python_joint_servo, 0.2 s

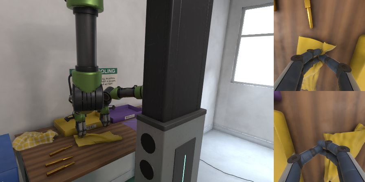R joints -24 -1 81 -18 -50 -148, 463 -70 883, -10 0 -100, -100 0 10, 0, tips 0 -1 140, 12 3 143, -12 3 143. L joints -21 -5 86 -16 -49 -152, 443 104 880, -10 0 -100, 100 0 -10, 0, tips 0 7 145, 12 -4 147, -12 -4 147. Torso joints 839. Base. Camera -428 457 1344, 73 -66 -21, -66 -75 4
right.servo_j([-0.425, -0.012, 1.420, -0.309, -0.869, -2.584])
right.gripper.move(0.000)
right.move_thumb(0.000, -0.001, 0.140)
right.move_index(0.012, 0.003, 0.143)
right.move_middle(-0.012, 0.003, 0.143)
left.servo_j([-0.359, -0.091, 1.494, -0.271, -0.853, -2.660])
left.gripper.move(0.000)
left.move_thumb(0.000, 0.007, 0.145)
left.move_index(0.012, -0.004, 0.147)
left.move_middle(-0.012, -0.004, 0.147)
torso.move(0.839)
base.move(0.000, 0.000, 0.000)

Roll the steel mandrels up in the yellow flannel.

right.servo_j([-0.425, -0.003, 1.388, -0.322, -0.840, -2.570])
right.move_thumb(0.000, -0.006, 0.146)
right.move_index(0.012, 0.004, 0.147)
right.move_middle(-0.012, 0.005, 0.147)
left.servo_j([-0.354, -0.089, 1.473, -0.276, -0.821, -2.655])
left.move_thumb(0.000, -0.018, 0.131)
left.move_index(0.012, 0.016, 0.135)
left.move_middle(-0.012, 0.017, 0.136)
